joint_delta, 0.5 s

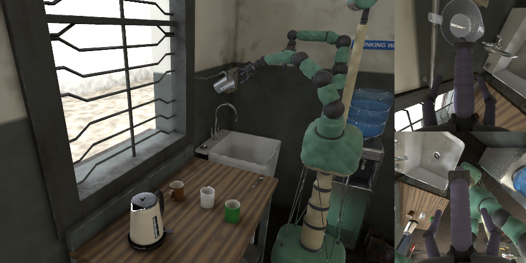R joints -3 5 -12 98 -20 91 33, 407 -307 659, 0 0 -100, -50 -87 0, 102. L joints -34 34 24 57 -67 35 19, 745 -133 589, 83 -12 -55, -48 -66 -58, 92. Torso joints 458. Camera 23 1877 940, 44 -82 -36, -88 -48 1

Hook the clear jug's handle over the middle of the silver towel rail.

R500499500501500500500500 L497492501507503504499500
